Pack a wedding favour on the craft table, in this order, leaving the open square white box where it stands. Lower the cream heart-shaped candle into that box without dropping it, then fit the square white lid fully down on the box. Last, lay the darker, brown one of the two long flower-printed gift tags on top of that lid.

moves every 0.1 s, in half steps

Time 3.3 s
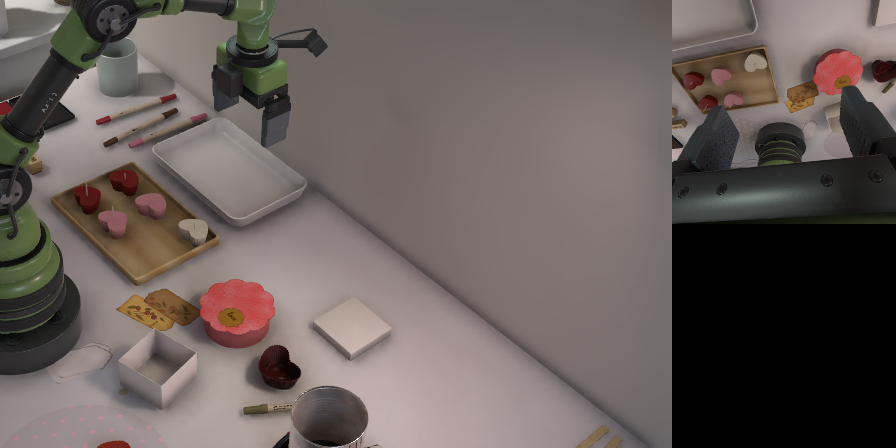C541 R488723557500600500568500426094

R500500500500500500462
R494510501500510500500
R489526505500524502500
R481540507502536501500
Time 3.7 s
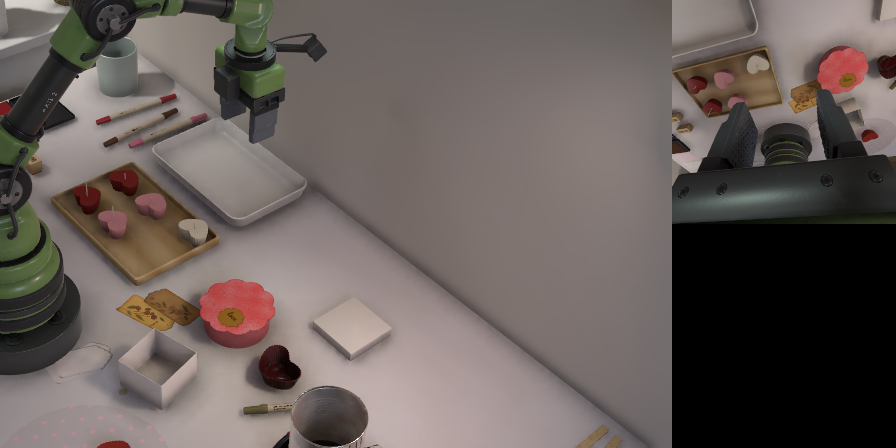C541 R486725557500600500562500421056

R479548507503544503500
R477550507503546503500
R478550509501546504500
R478548509501546504500
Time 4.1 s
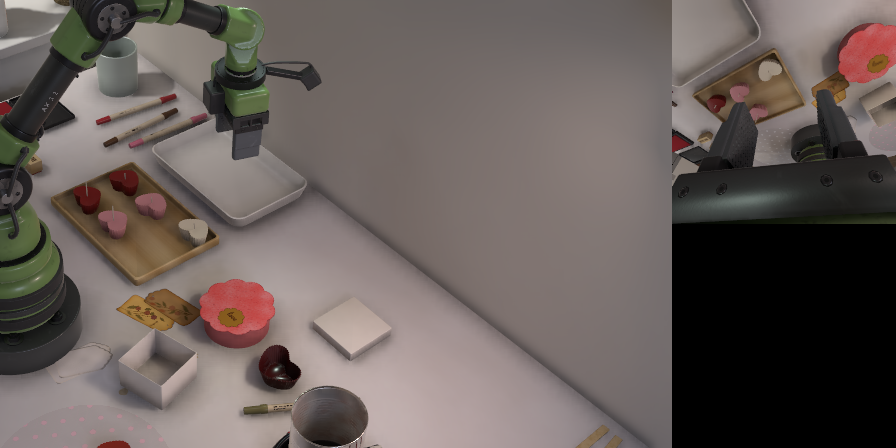C541 R483734559498600501539502408056

R478548509501546504500
R477548507501546504500
R477550507501546504500
R479550507501544504500
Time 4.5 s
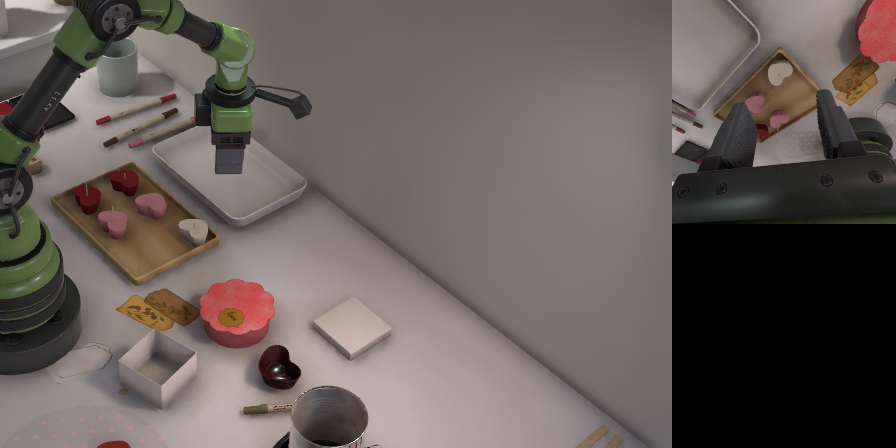C541 R479742560496600503513503401056

R477550507501544504500
R477548507501544504500
R477548507501546504500
R479548509501546504500
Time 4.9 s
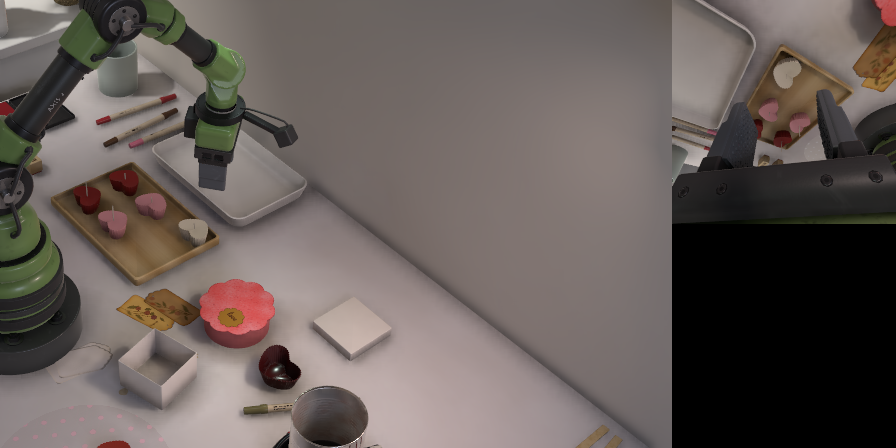C541 R476749561495600504490503401056

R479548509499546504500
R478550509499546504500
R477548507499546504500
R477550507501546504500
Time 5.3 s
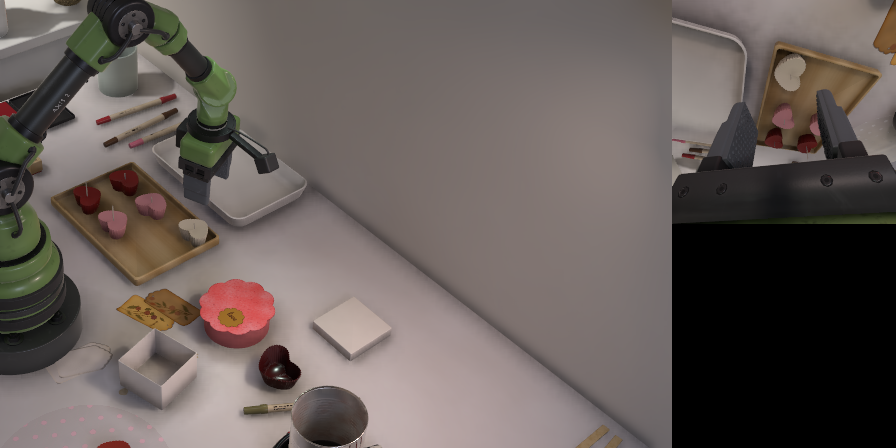C541 R472759563494600505461502408056

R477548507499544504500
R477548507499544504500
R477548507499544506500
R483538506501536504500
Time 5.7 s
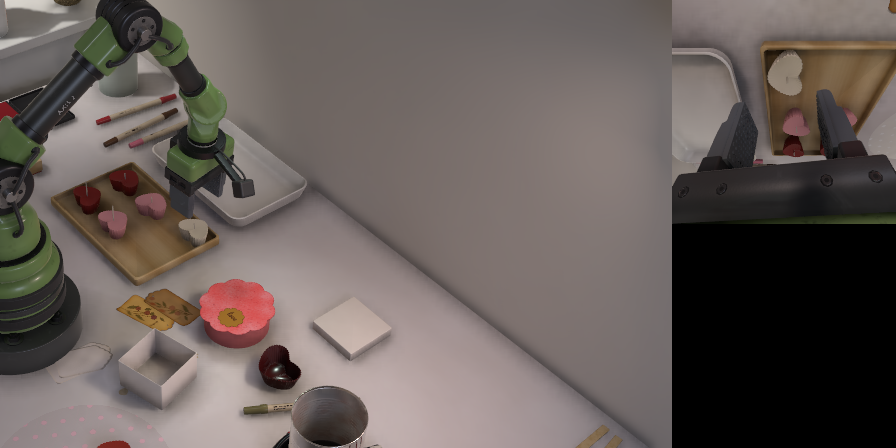C541 R468767564493600506438500421056

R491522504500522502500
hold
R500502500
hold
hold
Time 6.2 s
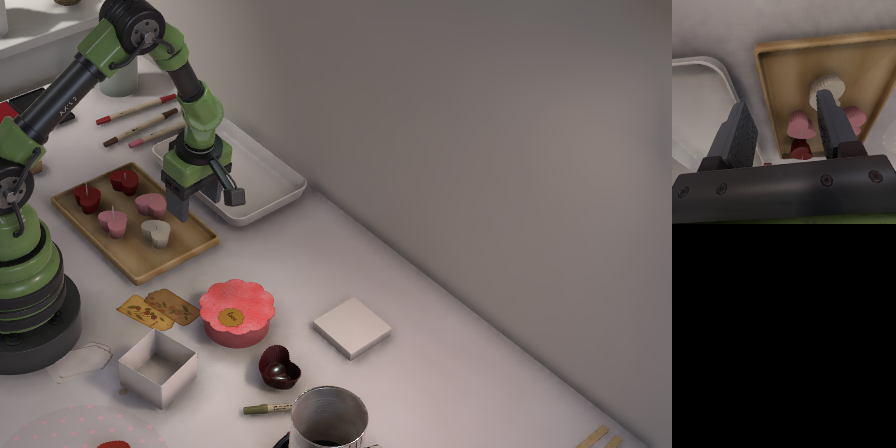C541 R467769565493599507433500426056

R478502493500504500500
R454504488500508500500
R434510483500512502500
R432518481500514502500
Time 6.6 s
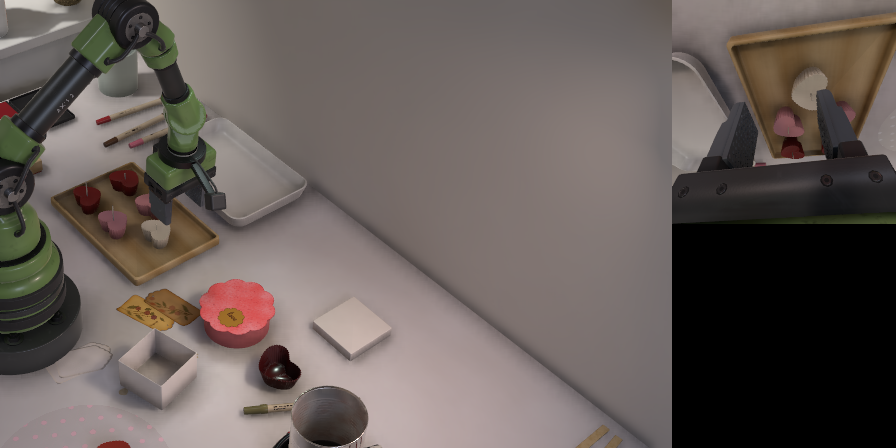C541 R460770563493599508430500429056

R448538488500514500500
R468556493500512500500
R484562500
R492554500498504500500
